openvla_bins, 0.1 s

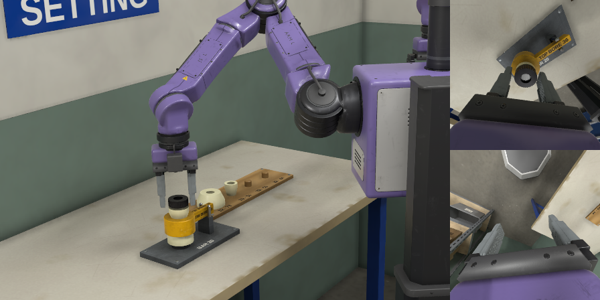R 512 -155 1799, 4 95 30, -100 4 -1, 94. L -103 107 1583, 4 95 30, 100 -7 7, 53. Base. Camera 697, -4 -95 -30

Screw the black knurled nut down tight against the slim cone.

128 128 128 128 128 128 255 128 128 128 126 90 116 145 128 128 128
